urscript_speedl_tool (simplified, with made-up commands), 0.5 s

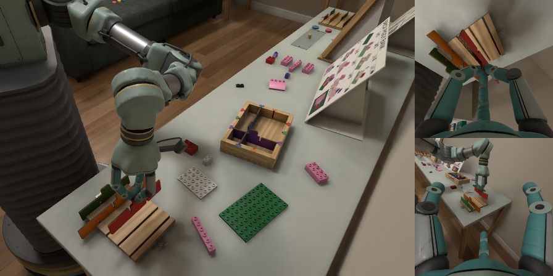R -524 390 319, 99 7 13, 11 26 -96, 142, tips 0 -82 147, 71 41 147, -71 41 147. L -136 517 368, -12 98 -16, 79 0 -61, 0, tips 0 9 146, 4 -4 145, -6 -4 144. Base. Camera 642, 2 68 73, 100 -3 0

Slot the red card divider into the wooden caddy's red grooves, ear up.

right: speedl(in_tool([0.000, -0.001, 0.001, 0.00, 0.00, 0.00]), a=5)
right: rq_move(0)
right: set_thumb([0.000, 0.000, 0.000])
right: set_index([0.000, 0.000, 0.000])
right: set_middle([0.000, 0.000, 0.000])
left: speedl(in_tool([0.149, 0.013, -0.043, -0.29, 0.09, -0.45]), a=5)
left: rq_move(178)
left: set_thumb([0.000, 0.000, 0.000])
left: set_index([0.000, 0.000, 0.000])
left: set_middle([0.000, 0.000, 0.000])
set_base([0.000, 0.000, 0.000])
